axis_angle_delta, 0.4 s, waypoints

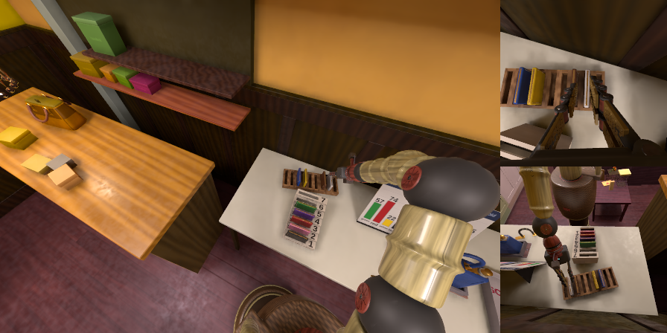R 741 292 155, 41 33 -85, 62 -78 -1, 23. Camera 33 246 971, 42 41 -81, 70 -72 0

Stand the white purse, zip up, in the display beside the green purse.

position: 1.4 0.0 -2.3; rotation: -0.11 -0.05 -0.99 4.5
